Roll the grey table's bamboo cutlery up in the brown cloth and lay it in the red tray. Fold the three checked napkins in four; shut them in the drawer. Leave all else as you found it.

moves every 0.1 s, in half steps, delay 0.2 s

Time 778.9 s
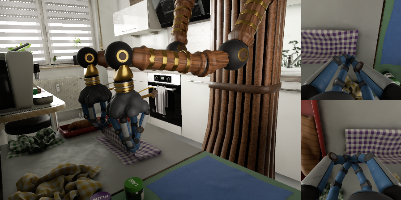C513 R443571454507600505486506401006t500488676i513500675m499513675r492500673e531501504 L481571403507600506599494485000t500507682i512500682m501488684r487501682e574505442

R489512496501500496500 L491514494501500496500
R489516496500502498500 L489516494501500496500
R491516496502500498500 L489518496501500496500
R490514498503500497500 L491516496501500496500
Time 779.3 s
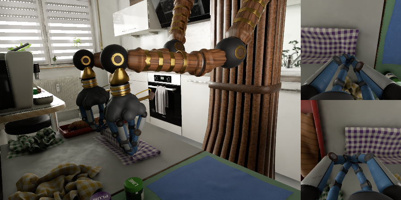C513 R441573453509599507486508401006t500488676i513500675m499513675r492500673e527498501 L479573402509599506599492485000t500507682i512500682m501488684r487501682e570502440

R490516498503500497500 L491516496502500498500
R490516498 L493516496502500498500
R492514498500502498500 L495516497500500498500
R494512501500502498500 L496514499500500498500
